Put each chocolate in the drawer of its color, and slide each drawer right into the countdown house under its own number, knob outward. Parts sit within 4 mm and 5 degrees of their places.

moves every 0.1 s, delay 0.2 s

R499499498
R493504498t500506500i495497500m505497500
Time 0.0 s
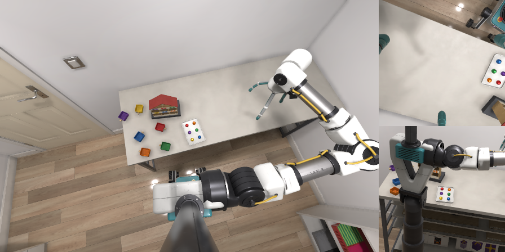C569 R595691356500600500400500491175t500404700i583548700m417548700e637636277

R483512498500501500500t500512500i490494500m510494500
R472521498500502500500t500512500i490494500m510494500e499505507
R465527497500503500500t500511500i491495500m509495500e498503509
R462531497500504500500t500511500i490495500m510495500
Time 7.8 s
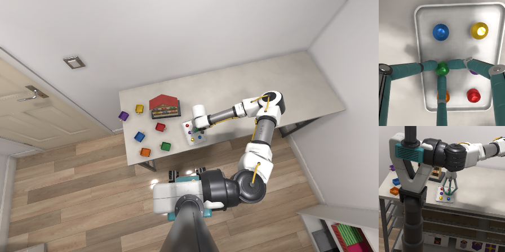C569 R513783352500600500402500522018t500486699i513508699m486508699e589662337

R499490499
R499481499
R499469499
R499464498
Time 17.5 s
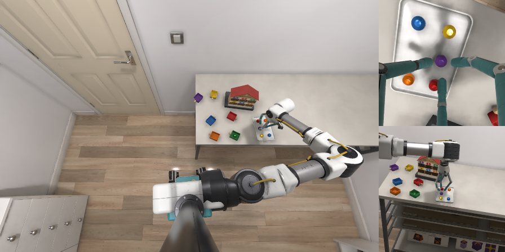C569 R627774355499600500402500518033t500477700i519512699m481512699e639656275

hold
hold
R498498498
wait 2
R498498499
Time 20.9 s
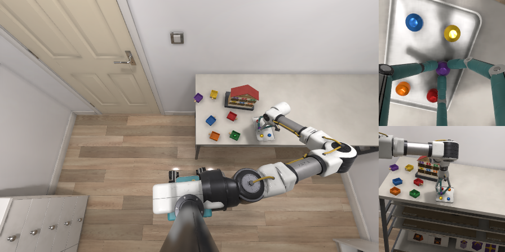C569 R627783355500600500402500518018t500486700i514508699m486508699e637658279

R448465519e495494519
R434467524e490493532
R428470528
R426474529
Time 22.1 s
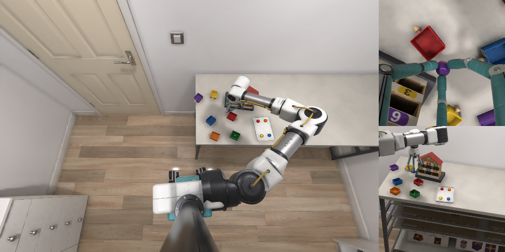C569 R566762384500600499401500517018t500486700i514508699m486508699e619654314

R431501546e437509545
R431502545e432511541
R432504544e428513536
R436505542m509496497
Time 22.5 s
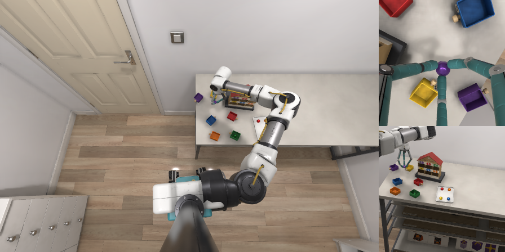C569 R542762400500600499401500517018t500486700i514508699m486508699e599655332

R443507537
R455508528
R469508519
R483506510
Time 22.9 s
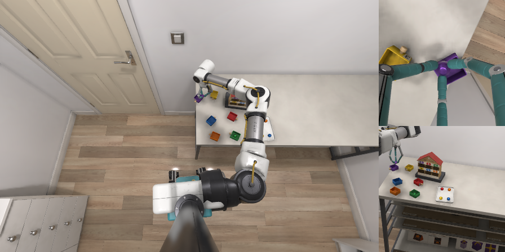C569 R522766414500600499401500517018t500487700i514508699m486509699e574661343

hold
hold
hold
hold
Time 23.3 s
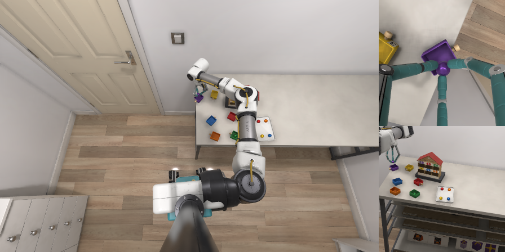C569 R516768419500600499401500517018t500487700i514508699m486509699e563665345

hold
R502509499
R504519500501499499500
R504525499
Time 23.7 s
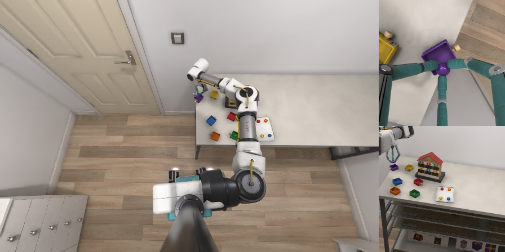C569 R516768419500600500401500517018t500487700i514508699m486509699e563665345

R501522499
R500515499
R499509498500500500500t500505499i493496498m506496498
Rt500502499i498499499m502499499
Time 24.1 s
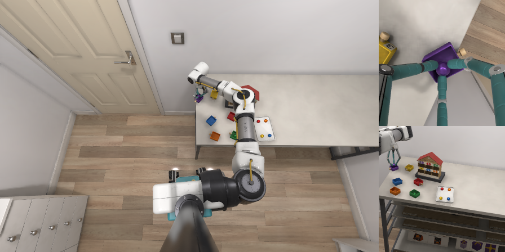C569 R517776419500600500401500516018t500487700i514508699m486509699e562669344

R499501498t500499500i501500500m499500500
Rt500499500i501501500m499501500
Rt500498500i502501500m499501500
Rt500497500i502501500m498501500
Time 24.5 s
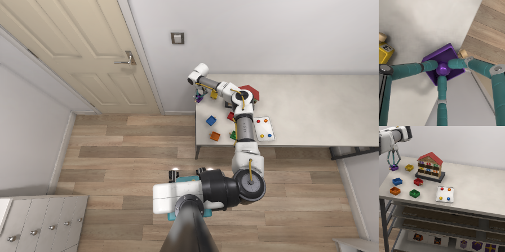C569 R517778419500600500401500516021t500485700i516509699m485509699e561671344

Rt500496500i503501500m497502500
Rt500496500i501501500m498501500
Ri500500499m499500500
Ri499500500
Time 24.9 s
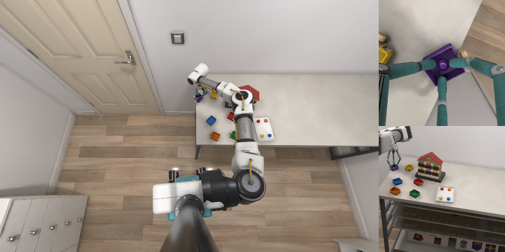C569 R517778419500600500401500516027t500482700i518510700m483511699e560671344

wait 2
R499495499
R500490498500499500500t500497500i502501500m498501500e501494502
R503482495500496500500e510487501
R509476490500492500500
R524471479500489500500
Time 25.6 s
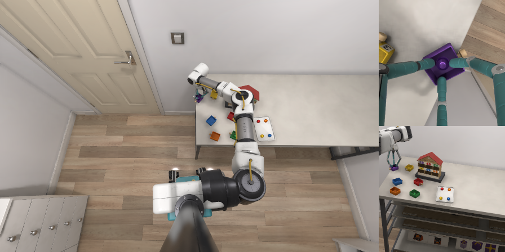C569 R517777419500600500401500516029t500479700i518511700m482511699e561670344

R538470468500487500500
R551474457500487500500
R557478453500488500500e574479471
R560484450499489500500e570482466
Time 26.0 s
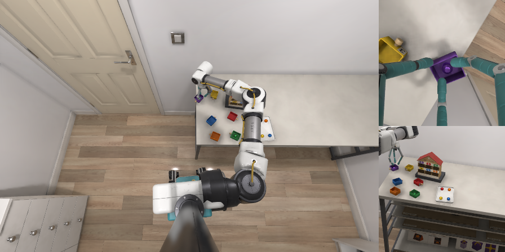C569 R525768413501600500400501505033t500477700i519512700m481511699e575663342

R561487451499490500500e565486462
R563491454499490500500e560491459
R566495458499490500500e556494455
R569500465499490500500e550497454
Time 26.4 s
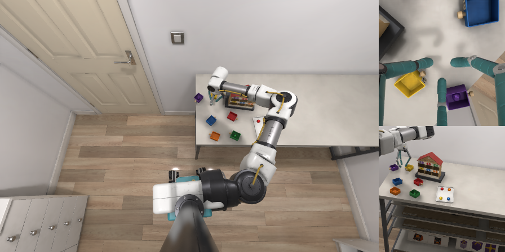C569 R544762397500600501400501491033t500477700i519512700m481511699e600655331

R572504471499490500500e542500457
R573508476499490500500e537502457
R574509478499490500500e533503457
R575510478499490499500e528504460
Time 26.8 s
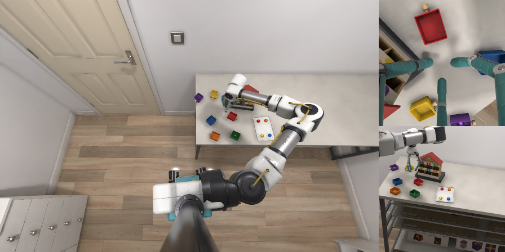C569 R568762385500600501402500479033t500477700i519512700m481511699e618653316

R575510479500490499500e525503461
R575511479500490499500e521503464
R573512480500490500500e518503466
R569512481500490500500e514503471
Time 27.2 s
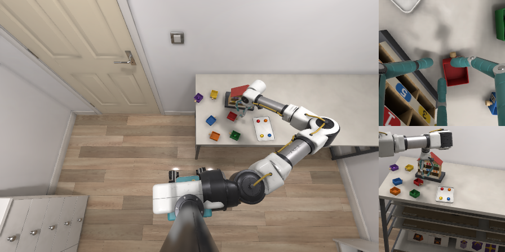C569 R593766378500600500406500467033t500477700i519512700m481511699e628655301

R561513483500491499500e510503478
R547512486500492499500
R532511490500494499500
R516507495
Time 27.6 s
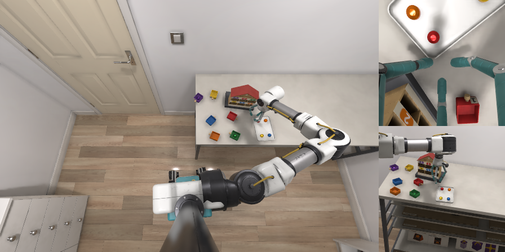C569 R618770372499600500410499456033t500477700i519512700m481511699e633655291

R506503497
hold
hold
hold
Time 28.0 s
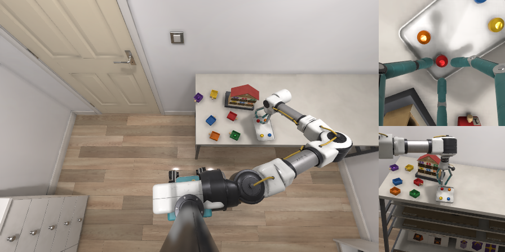C569 R626773370500600500413500451033t500477700i519512700m481511699e634656289

R499507498
R499514498
R499520498
R499519499
R498514499
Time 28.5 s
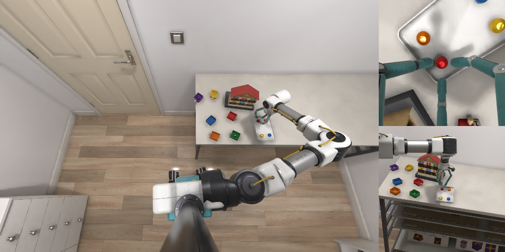C569 R626776369500600500413500451033t500477700i519512700m481511699e634656289

R498509499
hold
hold
hold
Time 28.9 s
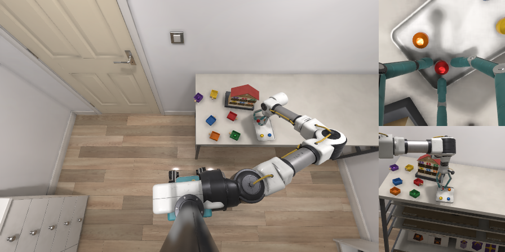C569 R626781369500600500413500451033t500477700i519512700m481511699e633658292

Rt500503500i498498500m502499500
Rt500505500i496497500m504497500
Rt500505500i496497500
Rt500505500i495498500m504497500
Rt500505500i495498500m504498500
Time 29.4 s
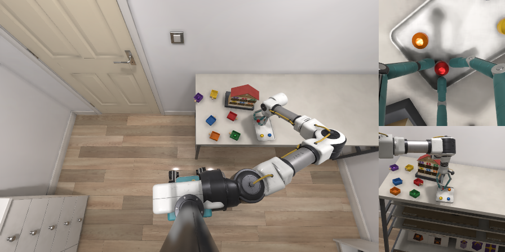C569 R626782369500600500413500451026t500481700i517509700m483510699e633658292

Rt500505500i495498500m504498500
Rt500503499i497498499m504498499
Rt500506497i492494496m509495496
Rt500507497i491494496
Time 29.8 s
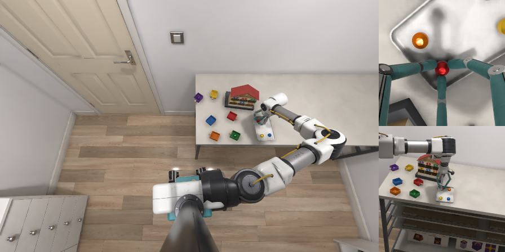C569 R626782370500600500413500451020t500485700i514509700m485508700e633658292

hold
Rt500506498
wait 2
R494487499
R487474501
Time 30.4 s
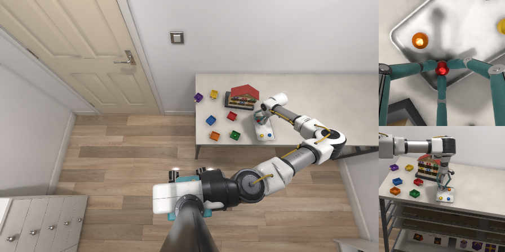C569 R626782369500600500413500451018t500485699i514508699m486508699e633658292

R471461504
R455455507
R439455510e496488510
R432459511e492489518
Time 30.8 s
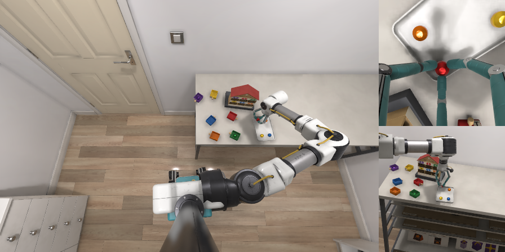C569 R623776370500600500413500451018t500485699i514508699m486508699e633657290

R427468513e487490527
R427478513e484496530
R432494512e481498534
R441508509
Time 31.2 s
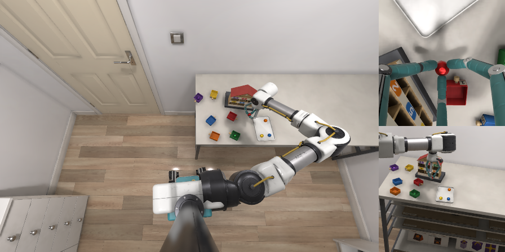C569 R601762374500600500413501451018t500485699i514508699m486508699e631654295

R459518506
R475520503
R490515500
R496507499
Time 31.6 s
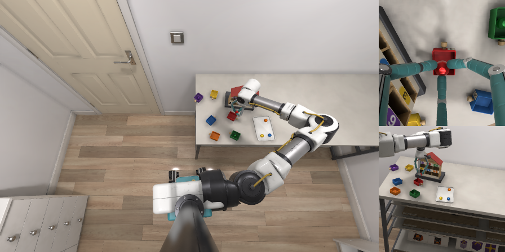C569 R581763378501600500413500451018t500485699i514508699m486508699e625653306

Ri490496497
hold
R499499499501500500500
hold
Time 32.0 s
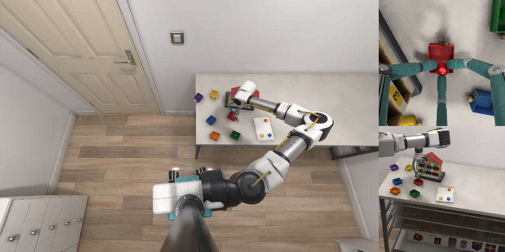C569 R578767378500600500413500451018t500485699i514508699m486508699e623655308

hold
R499510499
R499521500
R499526500
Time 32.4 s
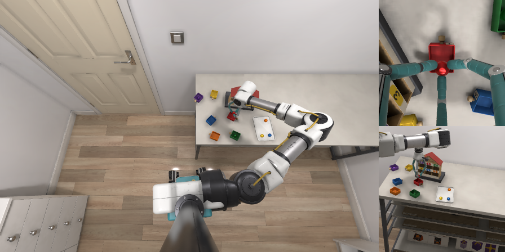C569 R578767379500600500413500451018t500485699i513508699m486508699e624655308

R499522500
R500515499500500500500
R499509498t500504499i493496497m506496498
Rt500501499i498499499m502499499
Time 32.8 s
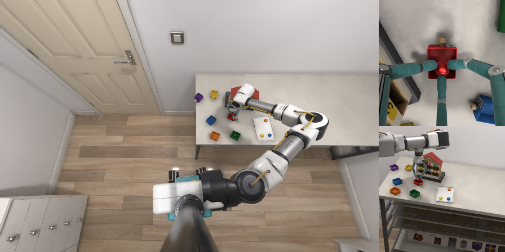C569 R578774379500600500413500451018t500485699i513508699m486508699e622658310

Rt500499500i501500500m499500500
R499499499t500499500i501501500m499501500
Rt500498500i502501500m499501500
Rt500498500i502501500m498501500
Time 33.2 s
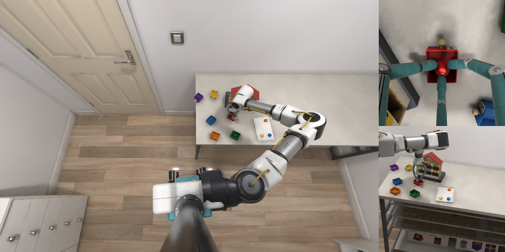C569 R578777379500600500413500451020t500484699i514509699m485508699e621659311

Rt500498500
Rt500498500i502501500
hold
Rt500498500i501500500m500501500
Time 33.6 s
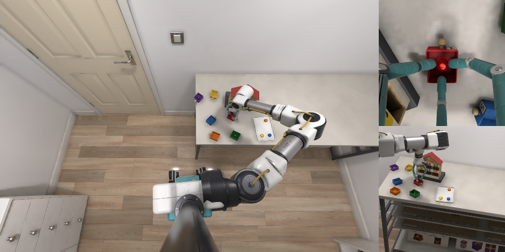C569 R578777379500600500413500451026t500481699i517510699m483510699e621659311

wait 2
R499495499
R500491499t500498500i502501500m497501500
R505482498500498500500
R513475497500496500500i502501500m498501500e509489489
R531470494500495500500e516486479
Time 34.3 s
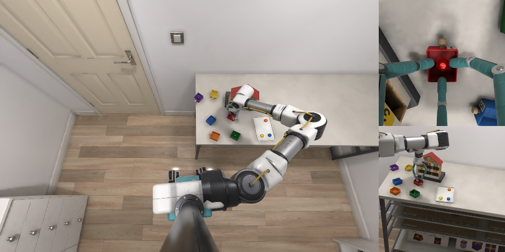C569 R578776379500600500413500451030t500478699i518511699m481511699e622659310

R549470492500495500500
R564474490500495500500
R571479489500495500500
R574485489500496500500
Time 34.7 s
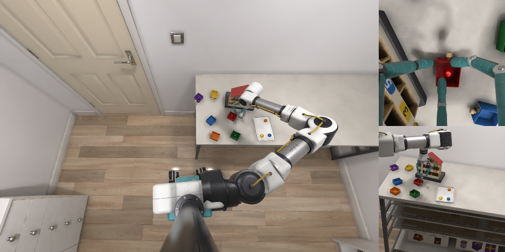C569 R590767377500600500416500446032t500478699i519511700m480511699e627655304

R575490489500496500500
R575498489500496500500e510500479
R573505489500496499500e507500484
R564516490500495499500e502502495
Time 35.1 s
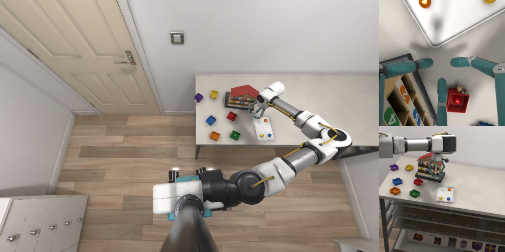C569 R616762374499600500418499442032t500478699i519511700m480511699e633654291

R552524492500495499500
R534527494500495499500
R519525495500496499500
R507515498
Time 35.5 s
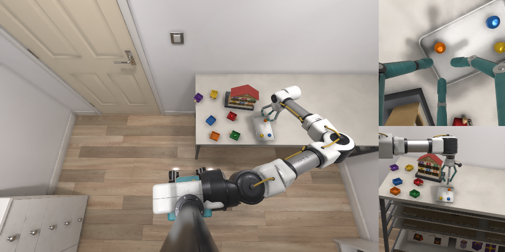C569 R637768371499600500422499437032t500478699i519511700m480511699e635655287

R501506498501498499500
hold
hold
R499498498500500500500
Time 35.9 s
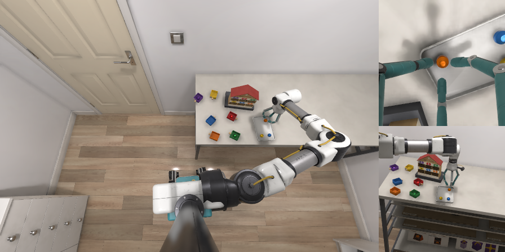C569 R640774371500600500424500435032t500478699i519511700m480511699e634656289

R499499499
hold
hold
R498505498
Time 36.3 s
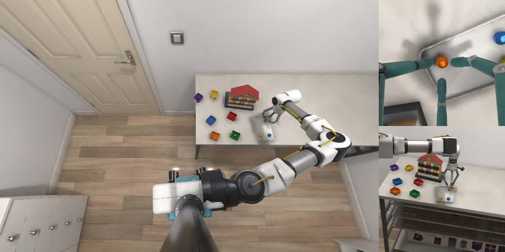C569 R640774371500600500424500435032t500478699i519511700m480511699e634657289

R498512498500501499500
R498518498
R498518499
R498514499500500500500
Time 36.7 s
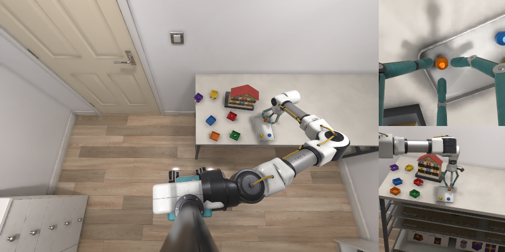C569 R640777371500600500424500435032t500478699i519511700m480511699e633657290

R499509499
hold
hold
hold
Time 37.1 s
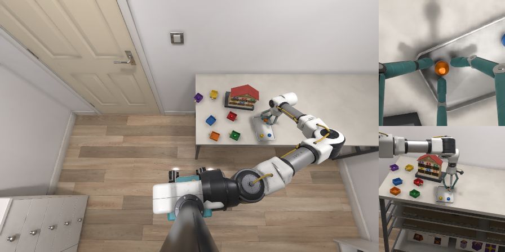C569 R640782371500600500424500435032t500478699i519511700m480511699e632659292

Rt500501500i498498500m502499500
Rt500504500i496497500m504498500
hold
Rt500504500i496498500m504498500
Rt500504500i496498500m504498500
Ri496498500m504498500
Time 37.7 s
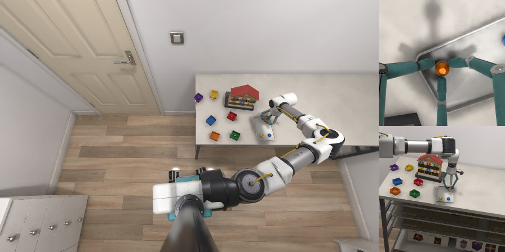C569 R640782371500600500424500435025t500481699i516509699m483510699e632659293

Rt500504501i499500500m500499500
Rt500502499i495498498m504497498
Rt500506497i490495496m509495496
Rt500505497
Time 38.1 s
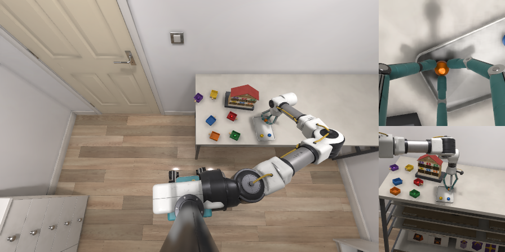C569 R640782371500600500424500435020t500484700i514508700m485509700e632659293

Ri492495497m509496497
hold
hold
R489489495
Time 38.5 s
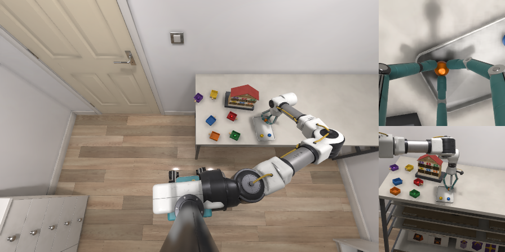C569 R640782371500600500424500435018t500485698i513507699m486508699e632659293

R478479491
R458470485
R442468479
R429470475
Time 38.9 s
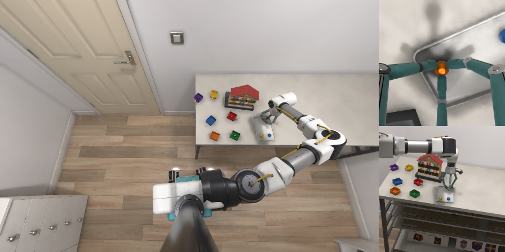C569 R637780370500600500424500435018t500485698i513507699m486508699e633658290

R423473474e506493486
R421476473
R420478473
R420479473
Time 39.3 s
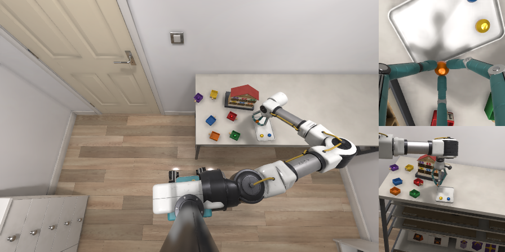C569 R616770363501600500424501435018t500485698i513507699m486508699e636656282

R420480473
R420481473
R420483473e490499526
R420486473499501501500e484498536
